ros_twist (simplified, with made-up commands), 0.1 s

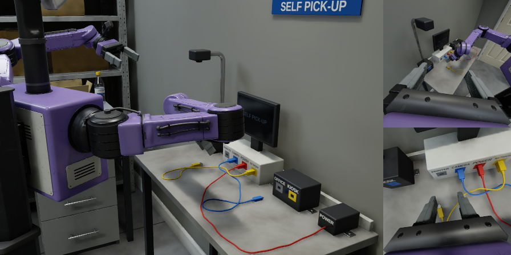R 558 -208 83, 49 -27 -83, -49 -87 0, 50. L 545 162 377, 10 -91 -39, -99 -6 -11, 94. Camera -506 -898 563, 78 55 -30, 58 -81 0

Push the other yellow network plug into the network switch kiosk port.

right_twist: {linear: {x: -0.022, y: 0.088, z: -0.040}, angular: {x: 0.00, y: 0.00, z: -0.04}}
right_gripper: {position: 0.050}
left_twist: {linear: {x: 0.000, y: 0.000, z: 0.000}, angular: {x: 0.00, y: 0.00, z: 0.00}}
left_gripper: {position: 0.094}
